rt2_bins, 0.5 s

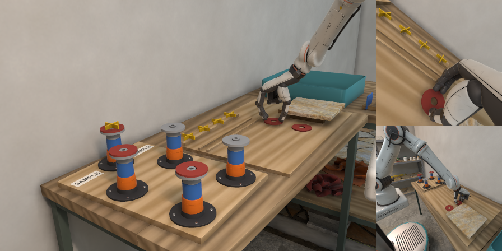R 574 -371 861, 1 0 -100, 99 -10 1, 45, tips 20 33 177, 34 96 178, 9 102 178, -14 57 90, -30 56 81. Base. Camera 151 1050 1355, 47 -81 -34, -87 -49 -4

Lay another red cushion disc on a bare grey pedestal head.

0 141 165 188 128 127 117 201 128 128 128 128 128 128 128 128 128 128 129 124 128 129 124 128 128 128
